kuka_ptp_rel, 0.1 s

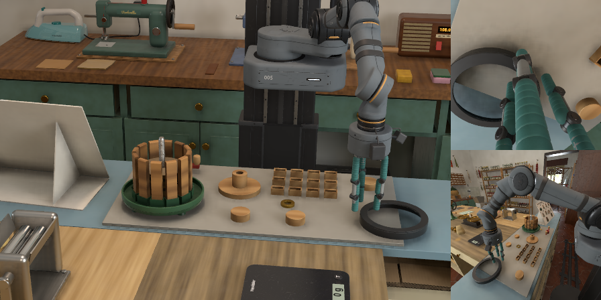R joints -66 54 60 74 -14 54 14, 569 243 51, -1 0 -100, -28 -96 0, 46. Torso joints 854. Camera 2239 97 894, -91 -11 -40, -12 99 1

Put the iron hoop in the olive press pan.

PTP_REL {A1 0.00, A2 0.06, A3 0.44, A4 -0.06, A5 0.14, A6 -0.47, A7 0.08}
